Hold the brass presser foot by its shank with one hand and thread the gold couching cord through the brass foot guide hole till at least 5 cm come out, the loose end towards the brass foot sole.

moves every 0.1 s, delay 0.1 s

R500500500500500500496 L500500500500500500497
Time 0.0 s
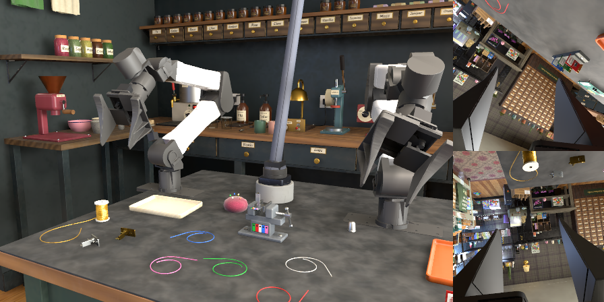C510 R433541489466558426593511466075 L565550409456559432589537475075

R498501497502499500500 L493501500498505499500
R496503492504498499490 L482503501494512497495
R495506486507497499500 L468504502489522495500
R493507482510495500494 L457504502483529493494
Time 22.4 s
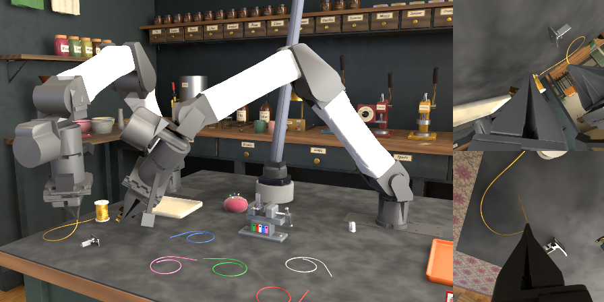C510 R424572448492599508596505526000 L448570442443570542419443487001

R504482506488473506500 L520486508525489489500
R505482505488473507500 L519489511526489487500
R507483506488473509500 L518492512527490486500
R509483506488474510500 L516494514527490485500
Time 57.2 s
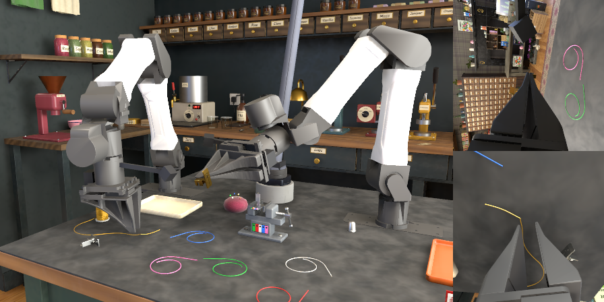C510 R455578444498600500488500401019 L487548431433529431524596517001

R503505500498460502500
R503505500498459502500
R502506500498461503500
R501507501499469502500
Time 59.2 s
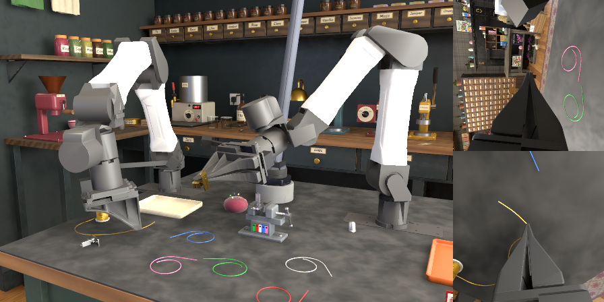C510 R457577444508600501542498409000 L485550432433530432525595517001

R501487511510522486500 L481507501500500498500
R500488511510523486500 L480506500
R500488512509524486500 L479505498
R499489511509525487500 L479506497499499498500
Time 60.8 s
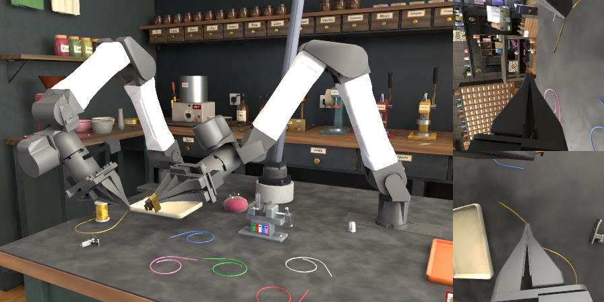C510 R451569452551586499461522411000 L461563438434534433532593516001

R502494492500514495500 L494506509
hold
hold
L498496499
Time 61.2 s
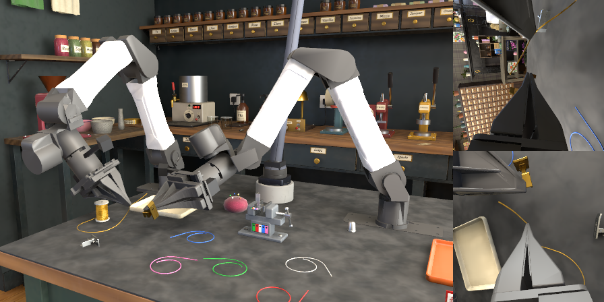C510 R452568452554584493450526418000 L460567442434534433532593517001

hold
hold
R500499499502502499500 L499498499500498502500
R499500502505503500500 L499499500499497501500
R498502503509505501500 L499500501497495499500
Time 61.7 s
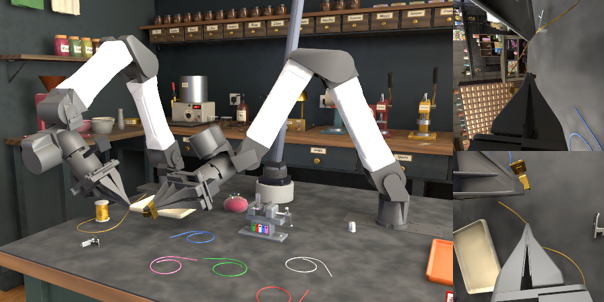C510 R452568451555583492448526419000 L460567442434533432531594517001

R497504505514507501500 L498501502496494497500
R495505506518508502500 L499503503494492494500
R494505506521509503500 L500505503492491492500
R495505507521508503500 L502506503491490489500
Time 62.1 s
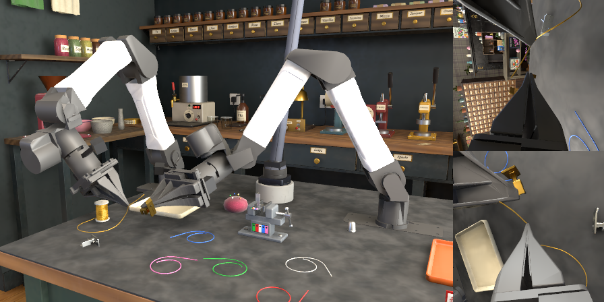C510 R451568451554584495444532423000 L458566444436532430530594515001

R496504508521508503500 L503506502490489488500
R496504509519507502500 L504506501490488487500
R497503509517507502500 L505507500490488487500
R497502508515506502500 L506508499490488488500
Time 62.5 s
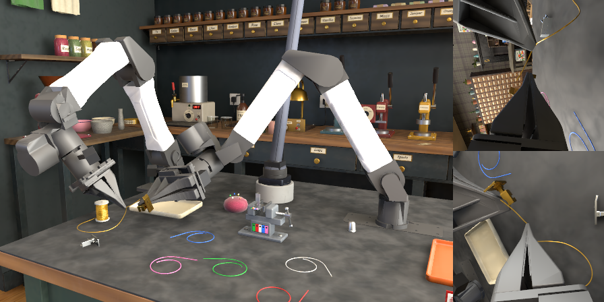C510 R450569451552585506439542433000 L456566447443530423536593510001

L507508499491490489500
R499501506509503501500 L508507498492491490500
hold
hold
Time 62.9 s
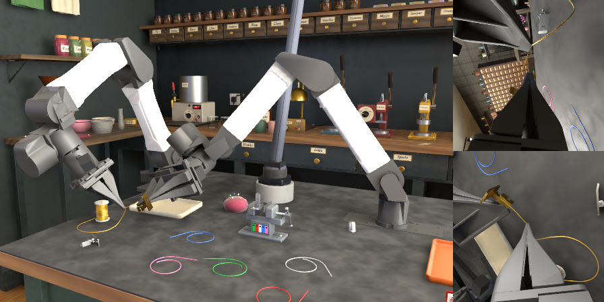C510 R449569452552585512435548441000 L455567448452529417543590507001

R500501503 L507504496497496496500
hold
L503501498
hold
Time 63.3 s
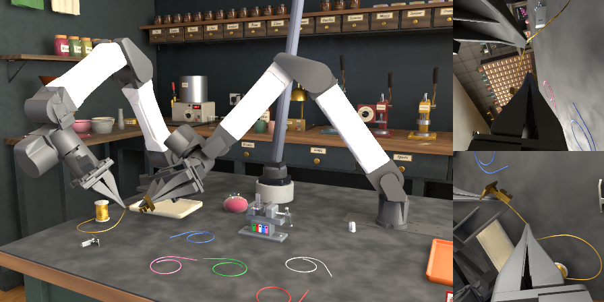C510 R449569453552584514435549442000 L457568448456529415546588506001

hold
R502500502501497502500
R504498502500493503500
R505497503499490504500
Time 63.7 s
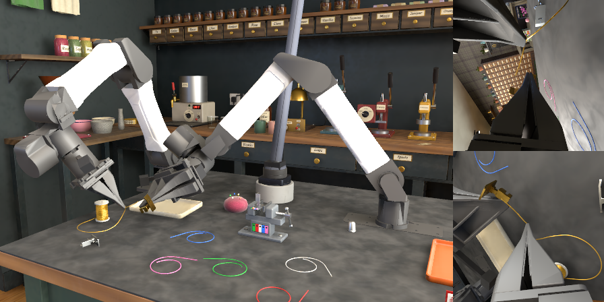C510 R449569453552584514435549442000 L457568448457529414547588506001

R505497503498488505500
R504498503498490504500
R504498502
R502498501
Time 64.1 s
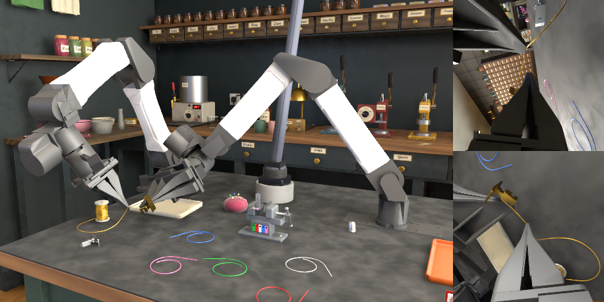C510 R451569453548586517439546436000 L457568448457529414547588506001

R501498501
hold
R500498501
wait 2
R502497501
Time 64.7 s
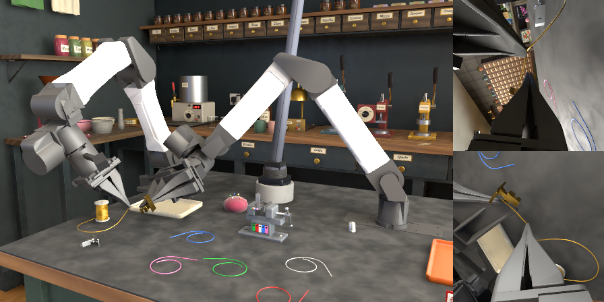C510 R452569453546587517440545434000 L457568448457529414547588506001

R503496500
R503496500
R502496500
hold
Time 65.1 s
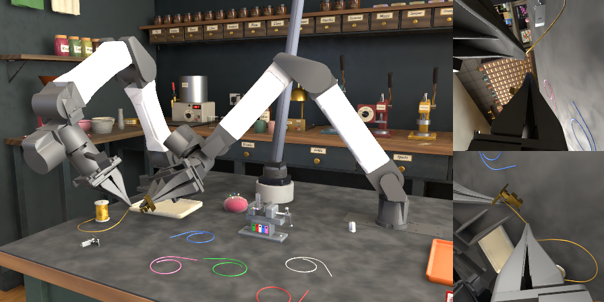C510 R452568452546587517440545433000 L457568448457529414547588506001

hold
R501498501
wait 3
R501498500
hold
R502497500
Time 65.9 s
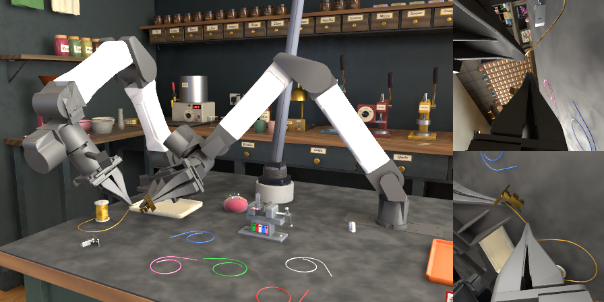C510 R453568452546587518441545433000 L457568448457529414547588506001

R502497501
R503497501
R504496500
R505496500
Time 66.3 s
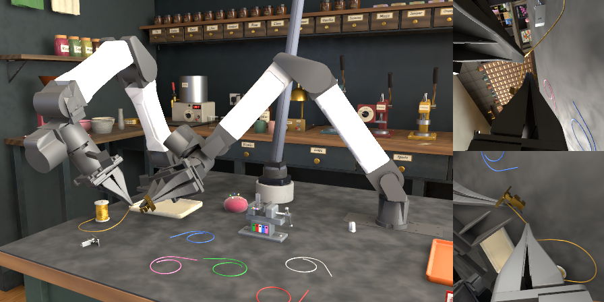C510 R453567452545587517441544433000 L457568448457529414547588506001

R505497500
hold
hold
hold
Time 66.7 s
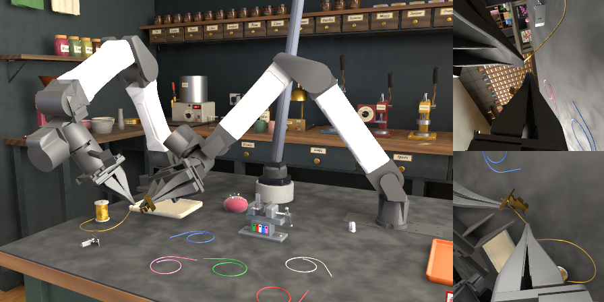C510 R454567452545587518441544433000 L457568448457529414547588506001

L499502500
R501498501 L497504502
L494506504
R500498502 L492507505
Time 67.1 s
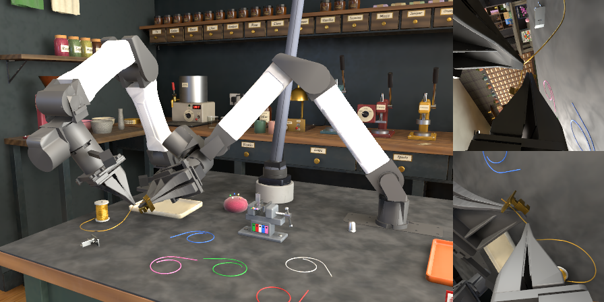C510 R454567452545587518441544433000 L456568448457528414547588506001

R499499502 L492507505
R498499503 L492507505
R498499503 L493506504
R497499503 L494505503
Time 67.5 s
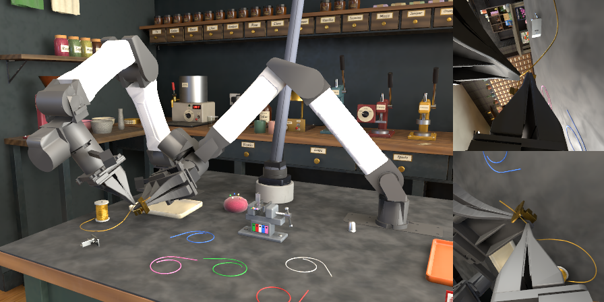C510 R454567452545587518440544433000 L453570450457528414547588506001

L496504502
R498499503500499500512
L500502500
hold
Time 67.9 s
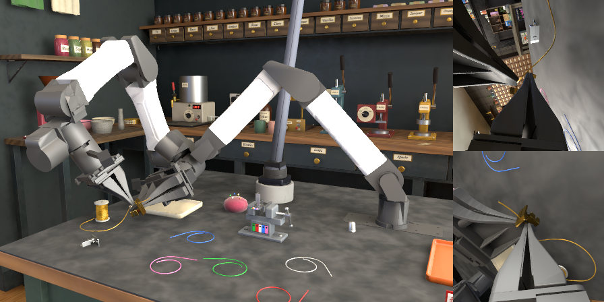C510 R453567452546587517440545434011 L451571451457529414547588506001

hold
R499498502500498500500
R495495500496494500500
R492491498492489500504
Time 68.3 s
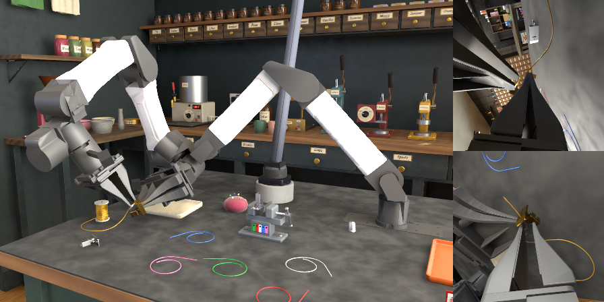C510 R453567452546587517440544433012 L451571451457529414547588506001

R495488495487483500500
R502488493484479499503
R511489494482476499500
R515490495481474499500
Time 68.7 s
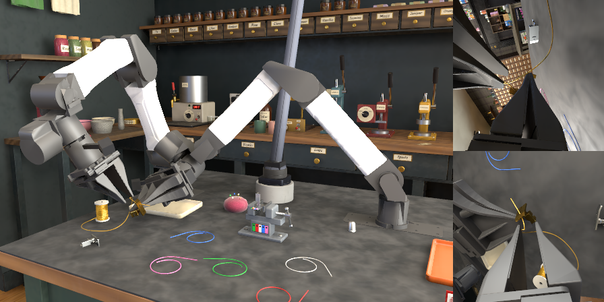C510 R452564450544589513449536422019 L451571451457529414547588506001

R518490495479473499500
R519491494478474499504
R518493494479476498500
R517496494481479498500
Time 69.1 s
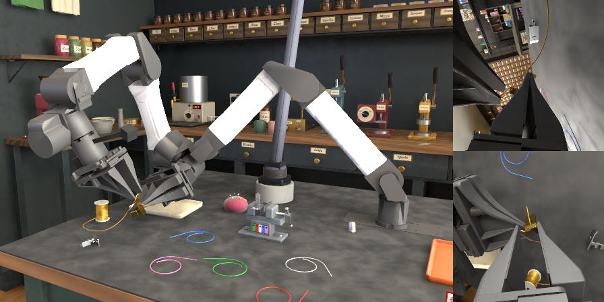C510 R457562450541591508470522407023 L451571451457529414547588506001

R513498494
R508500495490490499500
hold
hold
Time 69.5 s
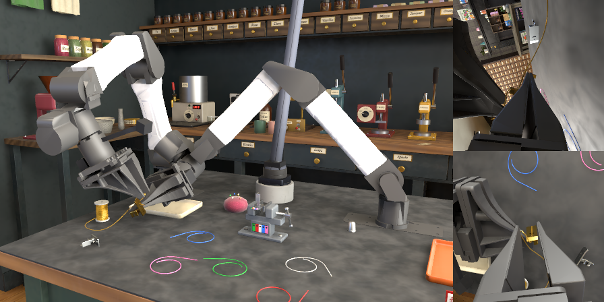C510 R461561449541591504484511402023 L451571451457529414547588506001

hold
hold
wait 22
R503497497 L503497496
R504496494 L504494494
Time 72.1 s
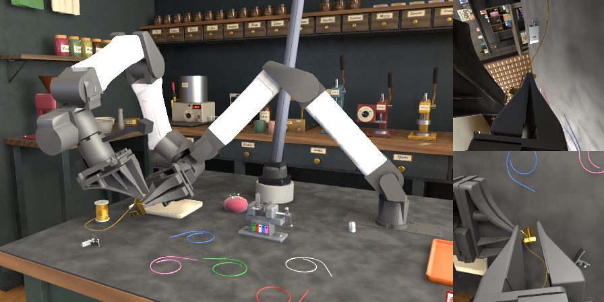C510 R461562448541591503485509402023 L451571451457529414547588506001

R507493491 L507491490
R509491490 L509488489
R512490489 L510486486
R513490489 L509486486
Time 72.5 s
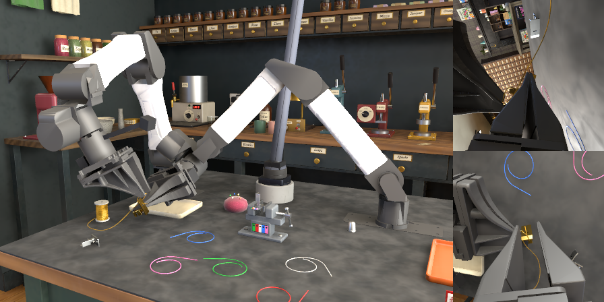C510 R462560446540592501487507401023 L454570448458529414548588506001

R513490489 L508487488
R512492490 L506488490
R509494493 L503490493
R507495495 L501492496
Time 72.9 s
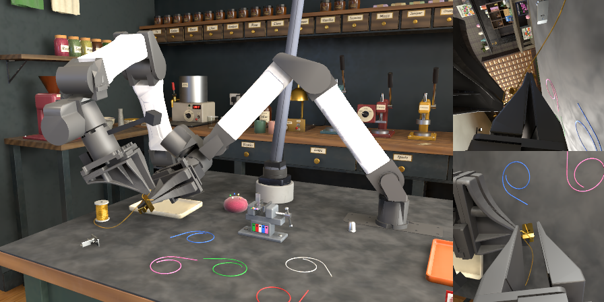C510 R465557442540592501487506401023 L457567444459528413548588506001

hold
hold
L498497500
hold
hold
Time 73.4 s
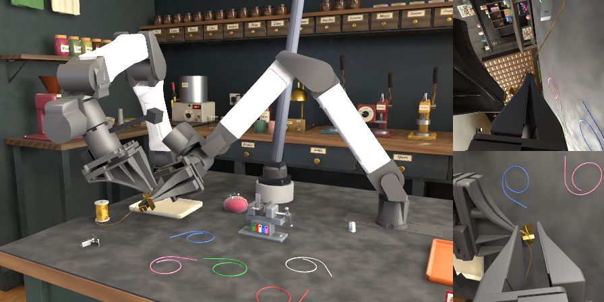C510 R466556441541591501486507401023 L457566443459528413548588505001

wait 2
R503499499 L500496499
R505498497 L501495498
R506497495 L503494496
R507496494 L503493495
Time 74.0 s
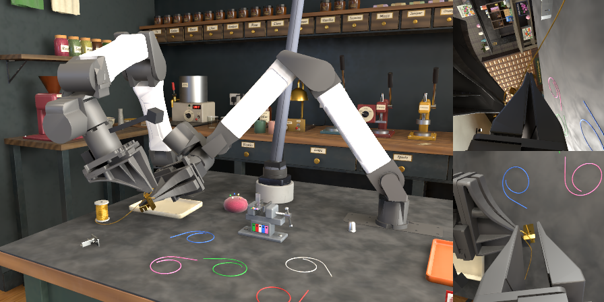C510 R467556441540591501486507401023 L458565443459528413548588506001

R507495495 L503493495
R506496496 L502493496
R505497498
hold
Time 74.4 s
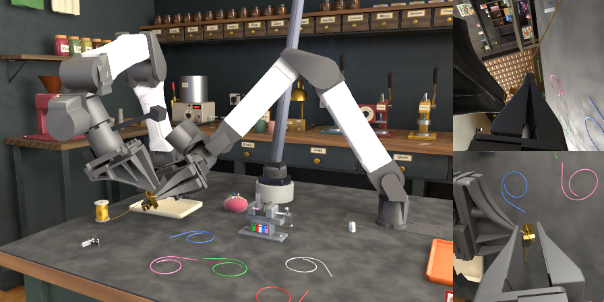C510 R468555439540591501487507401023 L459564441459528413548588506001

hold
hold
hold
hold
